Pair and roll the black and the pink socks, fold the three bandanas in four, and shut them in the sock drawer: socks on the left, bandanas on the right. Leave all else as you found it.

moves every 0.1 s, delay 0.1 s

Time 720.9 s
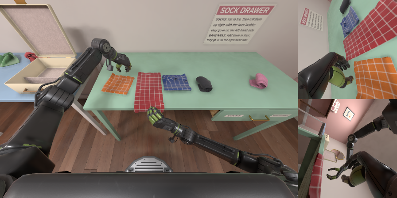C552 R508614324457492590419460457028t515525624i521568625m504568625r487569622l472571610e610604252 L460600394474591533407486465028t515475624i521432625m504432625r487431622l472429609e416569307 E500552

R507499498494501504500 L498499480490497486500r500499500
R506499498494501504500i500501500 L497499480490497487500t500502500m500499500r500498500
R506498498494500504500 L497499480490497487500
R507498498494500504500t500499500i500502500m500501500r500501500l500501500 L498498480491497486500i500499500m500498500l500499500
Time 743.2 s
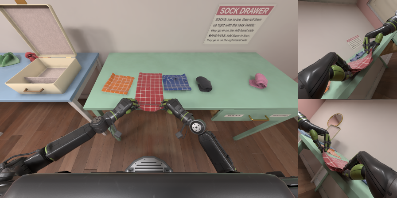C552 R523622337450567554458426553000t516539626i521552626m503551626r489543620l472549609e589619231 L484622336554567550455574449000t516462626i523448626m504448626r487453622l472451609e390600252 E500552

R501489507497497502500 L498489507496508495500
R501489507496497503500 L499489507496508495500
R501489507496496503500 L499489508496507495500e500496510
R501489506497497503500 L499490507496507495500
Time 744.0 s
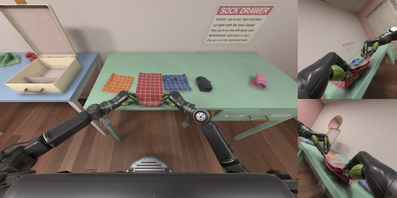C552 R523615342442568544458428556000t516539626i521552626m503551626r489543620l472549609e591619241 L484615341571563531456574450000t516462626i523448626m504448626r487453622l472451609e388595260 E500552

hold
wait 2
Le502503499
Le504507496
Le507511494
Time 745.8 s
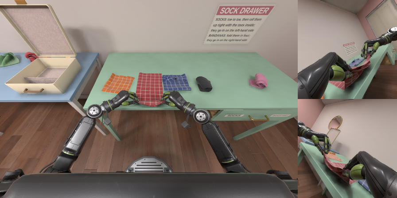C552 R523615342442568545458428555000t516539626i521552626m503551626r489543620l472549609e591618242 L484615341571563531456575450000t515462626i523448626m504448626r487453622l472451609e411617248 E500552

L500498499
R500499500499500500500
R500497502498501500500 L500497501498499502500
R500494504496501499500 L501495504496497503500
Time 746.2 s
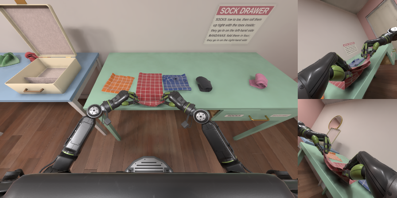C552 R523615342442568544458428556000t516539626i521552626m503551626r489543620l472549609e591618242 L484615341571563531456575450000t515462626i523448626m504448626r487453622l472451609e411617248 E500552

R500491507493502498500 L501490507493496504500
R500488510490503497500 L501487509492494506500
R499487512489503497500 L501487511491493507500
R500487512489504498500 L501487511490493507500
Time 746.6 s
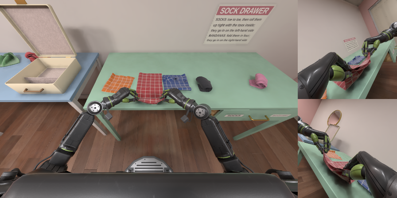C552 R523612345445574539458435564000t516539626i521552626m503552626r489543620l472549609e589619247 L484612344565571529454566441000t515462626i523448626m504448626r487453622l472451609e407614253 E500552

R501487512489504498500 L501486511490493507500
R501487512489504497500 L501486511491493506500
R500487513489503497500 L501487513490493506500
R500487515489503497500 L500487515489494505500
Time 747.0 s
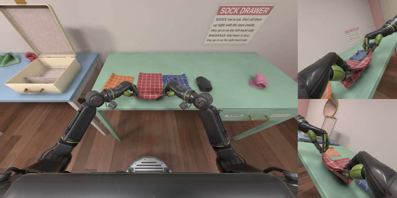C552 R524607350449581528461449576000t516540626i521552626m503551626r489543620l472549609e585618259 L484607349554581524455552427000t515462626i523448626m504448626r487453622l472451609e410612263 E500552

R500487517488503497500 L500486517488495504500
R500487519487503497500 L501487519488496504500
R500487520487504497500 L501487520488496503500
R500488519488504498500 L500487519488497503500
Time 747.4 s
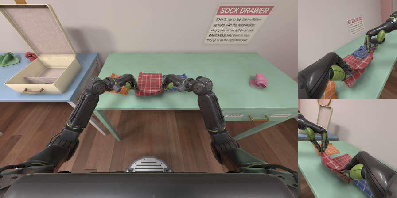C552 R524602357454587515463466586000t515541625i521552626m503549625r489543620l472549609e583612274 L484602356547587513458535416000t515461626i523448626m504448627r487453622l472451609e414608277 E500552

R500490514492503498500 L500489513491498502500
R501493508495501498500 L500492508495498502500
R501496502 L501496502498499501500
R500497499499500500500
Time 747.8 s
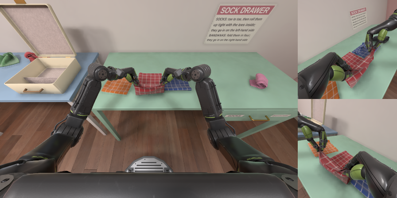C552 R524598363457590504466479592000t515541625i521552626m503549625r489543620l472549609e580606284 L484598362544590502460521411000t515461626i523448626m504448627r487453622l472451609e418601287 E500552

hold
hold
hold
hold
B504500500
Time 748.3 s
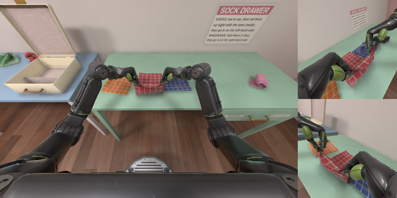C552 R524598363457590503466480592000t515541625i521552626m503549625r489543620l472549609e580605285 L484598362544590502460521411000t515461626i523448626m504448627r487453622l472451609e418601287 E500552

B515500500
B528499500
B538499500
B543499500
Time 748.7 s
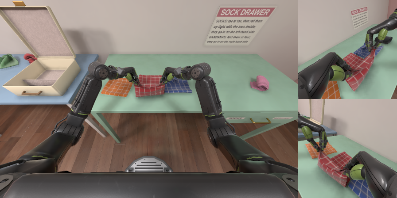C552 R524598364457590504466479592000t515541625i521552626m503549625r489543620l472549609e580606285 L485597363544590502461521411000t515461626i523448626m504448627r487453622l472451609e418601287 E500552

L500500502 B541499500
B532499500
B520500500
hold
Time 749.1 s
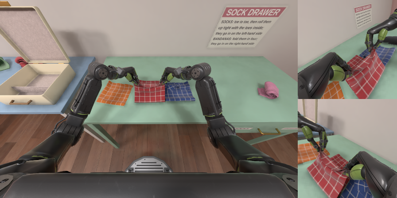C553 R524599362456590503466480592000t515541625i521552626m503549625r489543620l472549609e580605282 L484598361544590501460520410000t515461626i523448626m504448627r487453622l472451609e418601284 E500552

R500497495
hold
hold
hold
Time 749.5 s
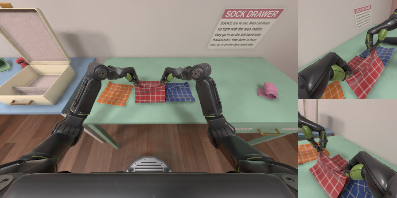C552 R524598363457590504466479592000t515541625i521552626m503549625r489543620l472549609e580606286 L484597362544590502460521411000t515461626i523448626m504448627r487453622l472451609e418601288 E500552

hold
hold
hold
hold
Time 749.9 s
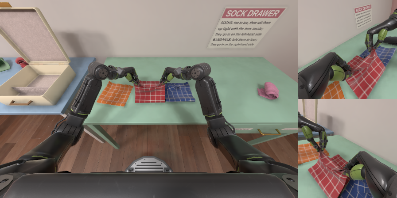C552 R524598363456590503466480592000t515541625i521552626m503549625r489543620l472549609e580605285 L484598362544590502460521411000t515461626i523448626m504448627r487453622l472451609e418601287 E500552

hold
hold
R500500502498500500500 L500500503498500500500
R500501504496501499500 L501501506496499501500
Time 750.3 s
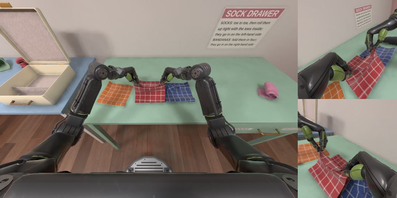C552 R524598364457590503466480592000t515541625i521552626m503549625r489543620l472549609e580606285 L484598362544590502461521410000t515461626i523448626m504448627r487453622l472451609e418601287 E500552

R500503508494502499500 L501503511494498502500
R500504512492502498500 L500505515491498502500
R501506514490502498500 L500506518490498502500
R501506514490503498500t504537481 L500506518490497502500
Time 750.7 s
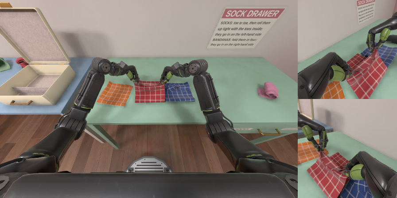C552 R524600368458591494468491594000t515541625i521552626m503549625r489543620l472549609e578602290 L485600368542591492462509408000t515461626i523448626m504448627r487453622l472451609e421598292 E500552

R500506513490503498500 L500506518490497502500
R501505512491502498500 L500506517491497502500m501512493
R501507513492502498500 L501508516492498503500
R500509514492502498500 L500509516492498503500
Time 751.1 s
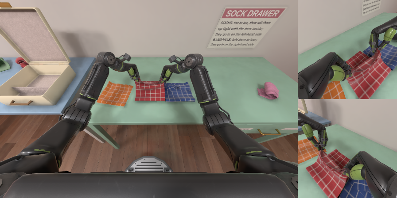C552 R524604373460590482471506595000t515541625i521553626m503549625r489543620l472549609e575597296 L485604375540590480466494406000t515461626i523448626m503448627r487453622l472451609e426592299 E500552

R500511515493502497500 L500510516493498503500
R501512515494502497500 L500512516494498503500
R500513515495501497500 L501513516495499503500i496522490
R500514515495501497500 L501513515495499503500
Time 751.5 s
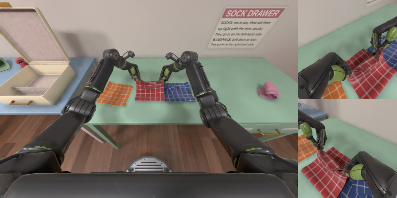C552 R524609380462589473474518595000t515541625i521553626m503549625r489543620l472549609e571591301 L485609383536589471469482407000t515460626i523449626m503449626r487453622l472451609e433585305 E500552

R500514514495501497500 L501514514495498504500
R500515512495501496500 L501515512496499504500
R499517509496501495500 L502516509497500505500
R499517507497501494500 L502517507497499506500
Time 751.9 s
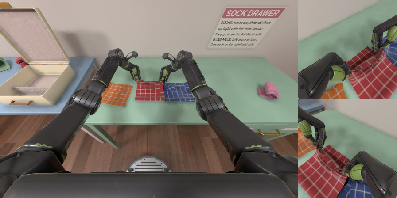C552 R524616386467588466476527593000t515542625i521553626m503549625r489543620l472549609e565583306 L485616388532588465471473408000t515460626i522449626m503449626r487453622l472451609e440577310 E500552

R499513504498500495500 L501513504498499505500
R500508502499500497500 L500508502499500503500
R500503500 L500503500
hold
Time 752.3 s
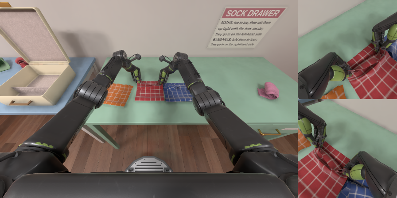C552 R524622388471589463478531592000t515542625i521553626m503549625r489543620l472549609e561578309 L486622391527588462473469409000t515460626i522449626m503449626r487453622l472451609e448569313 E500552

hold
R500499498500500499500
L499499497
hold
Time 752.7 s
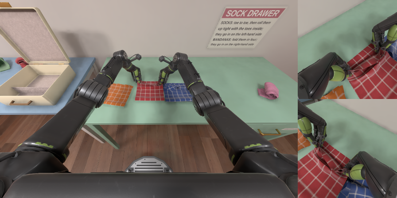C552 R524622388472589463478531592000t515542625i521553626m503549625r489543620l472549609e560578309 L486622391526589462473469409000t515460626i522449626m503449626r487453622l472451609e449568313 E500552

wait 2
R500498498
hold
R500498499501500500500 L500498497501500500500
R500498500502500501500t504533484i498479491m502493496r500501500 L500497498502500500500t504465483i497520491m502510495r500499500
R500498500503500501500t502518492i499489495m501499498r499507501l499505500 L499498498502500500500t503479492i499510496m502503497r500495500l500496500
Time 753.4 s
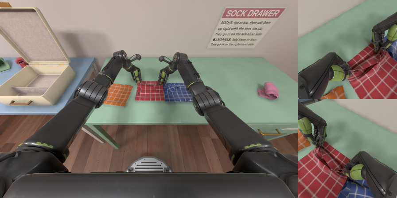C552 R524622388472589464478531593000t515542625i521553626m503549625r489543620l472549609e560578309 L486622391526589463473470409000t515460626i522449626m503449626r487453622l472451609e448569313 E500552

R500498499503500501500t500499498i500503499m501508500r499513502l499509500 L500497498503500499500t501499498i499496500m501494499r500490500l500491500
R499497499503500501500t499492499i499505498m500510500r499517502l499512501 L500497498503500499500t500506499i499495499m500491500l500490500
R499497501503500501500t499489500i500511500m500511501r500508500l500510500 L500498499503500499500t500508499i498489500m500491500r500493499l500490500
R500498502504500501500t500488500i500509499m500509500r500508500l501506499 L500497501504500499500t500510500i499489499m500492500r500492500l501493500
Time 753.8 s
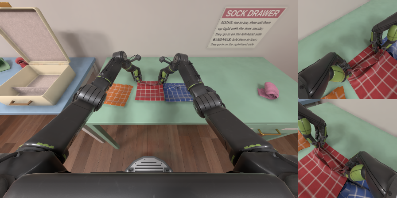C552 R524622389471590468477526594000t515540624i521555625m504556625r488555621l471557610e562581308 L486622391527590466472473408001t515461624i521446626m504444625r487445622l472443609e446573312 E500552

R500498504505500501500t500492500i500507500m500507500r500507500l501506499 L500498504505500499500t500508500m500494500r500491500l500492500
R500499507507500502500m500504500l501505500 L500499507507500498500t500505500m500496500l500494500
R500499510509500502500t500497500i500503500m500503500r500506500l500506500 L500499509509500497500t500504500i501497500m500496500r500495500l500494500
R501499511509500502500 L499499510509500497500r500497500l500497500
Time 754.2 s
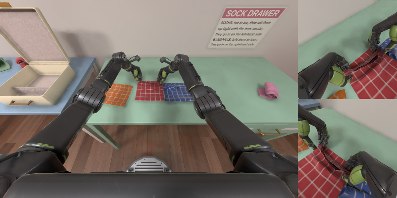C552 R524621392469592475477519595021t515529624i521565625m504565625r488564621l472566609e562582307 L486621394529592473472481406021t515471624i520435625m504435626r487435622l472434609e445575311 E500552

R501498511510500503500 L499498511509500497500
R501499511510500503500 L500499511510500497500
R501497510510500502500 L500497510510500497500
R501492508510500502500 L498492507509500498500
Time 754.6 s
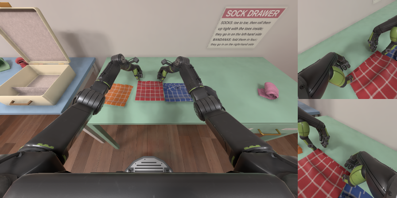C552 R524622398466593488476504597025t515527624i521567625m504567625r488568621l472569609e563584306 L486622400533593486471496404025t515473624i521433625m504433625r487432622l472431609e444577310 E500552

R503487505508499502500 L497487505508501498500
R504484502506499502500 L497484502507502498500
R504482500506499502500 L497482499506502498500
R504483498505498502500 L496482498505502498500
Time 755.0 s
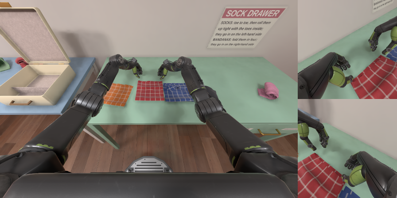C552 R525617401463593499475491597025t515527624i521567625m504567625r488568621l472569609e565586305 L485617404536593497470509405025t515473624i521433625m504433625r487432622l472431609e441579309 E500552

R504483497504498501500t500499500i500501500m500501500l500501500 L495482497504501499500t500501500i500499500r500499500l500499500
R505483495502498500500 L495483494502501500500
R505483493501498500500t500498500m500501500r500501500 L495484493501502500500m500499500
R505483492501499500500 L495483492501502500500t500501500l500499500
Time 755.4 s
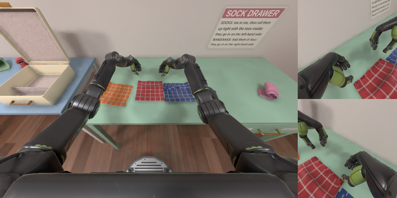C552 R527610401462592503473485595026t515527624i521568625m504567625r488568621l472570609e568587304 L483610403537593502468514406026t515474624i521432625m504433625r487432622l472430609e437581308 E500552

R505484491501499500500i500501500m500501500r500501500l500501500 L495483492501501500500t500501500i500499500m500499500r500499500l500499500
R505484491501498500500r500501500 L494484491501501500500
R504484492501498500500t500499500m500501500r500501500l500501500 L495484491501502500500t500501500m500499500r500499500l500499500
R505484492501499500500m500501500 L495484492501502500500t500501500
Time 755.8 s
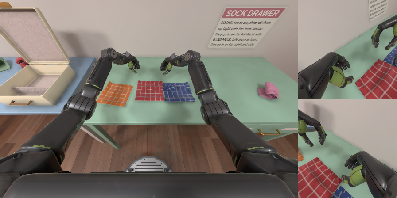C552 R529603398462592504471484594028t515525624i521568625m504568625r488569621l472571609e571588303 L481603400537593502466516407028t515474624i521432625m504432626r487431622l472429609e433582307 E500552

R504486492501499500500 L496486493
R503490494501499500500 L497490494501501500500
R502494497 L498494496
R501496498
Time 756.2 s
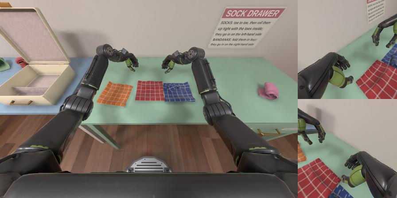C552 R531598395462592505469482593030t515525624i521569625m504569625r488570621l472571609e574588303 L479598398537593503464517408029t515475624i521431625m504431626r487430622l472429609e430582306 E500552

L500498499
R500499499
hold
hold
hold
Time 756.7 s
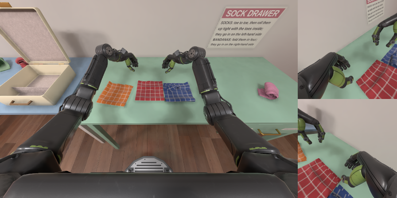C552 R531597395462592505469482593030t515525624i521569625m504569625r488570621l472571609e574588303 L479597398537593503464517408029t515475624i521431625m504431626r487430622l472429609e430582306 E500552

R499498498 L500498498
hold
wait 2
B500499500
B498494500
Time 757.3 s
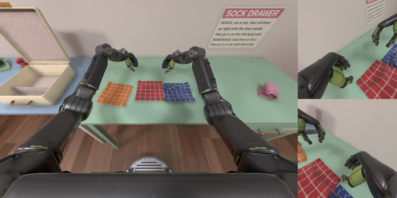C552 R531597395462592505469482593030t515525624i521569625m504569625r488570621l472571609e574588302 L479597397537593503464517408029t515475624i521431625m504431626r487430622l472429609e430582306 E500552

B495488500
B493482500
B491475500
B489469500
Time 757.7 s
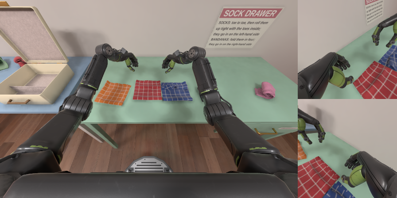C552 R531597394462592505469483593030t515525624i521569625m504569625r488570621l472571609e575588302 L479597397538593503464517408029t515475624i521431625m504431626r487430622l472429609e431582306 E500552

B487464500
B485459500
B483454500
B481449500
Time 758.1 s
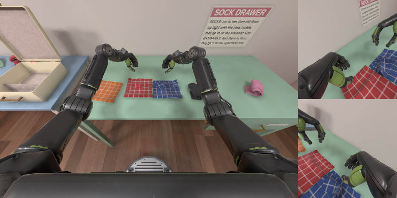C552 R531597395462592505469482593030t515525624i521569625m504569625r488570621l472571609e572588303 L479597397537593503464517408029t515475624i521431625m504431626r487430622l472429609e428582307 E500552

B479445500
B478442500
B478439500
B477436501
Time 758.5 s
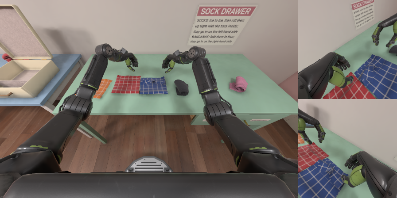C552 R531597395462592505469482593030t515525624i521569625m504569625r488570621l472571609e571588304 L479597397537593503464518408029t515475624i521431625m504431626r487430622l472429609e427582307 E500552

B476434501
B475433500
B475433500
B475433500
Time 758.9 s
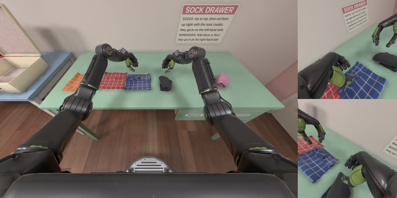C552 R531597395462592505469482593030t515525624i521569625m504569625r488570621l472571609e570588304 L479597397537593503464517408029t515475624i521431625m504431626r487430622l472429609e426582307 E500552

B475433500
B475433500
B476435500
B477438500
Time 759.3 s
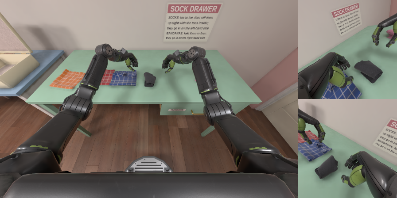C552 R531597395462592505469482593030t515525624i521569625m504569625r488570621l472571609e574588303 L479597397537593503464517408029t515475624i521431625m504431626r487430622l472429609e430582306 E500552

B478441500
B480444500
B481448500
B482452500
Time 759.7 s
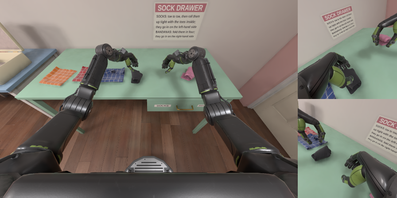C552 R531597395462592505469482593030t515525624i521569625m504569625r488570621l472571609e571588304 L479597398537593503464517408029t515475624i521431625m504431626r487430622l472429609e427582307 E500552

B484457500
B486462501
B488468501
B490474500
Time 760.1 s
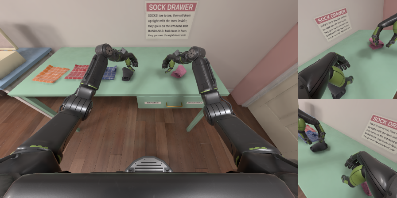C552 R531597395462592505469482593030t515525624i521569625m504569625r488570621l472571609e571588303 L479597398537593503464517408029t515475624i521431625m504431626r487430622l472429609e428582307 E500552

B492479500
B495485500
B497492500
hold
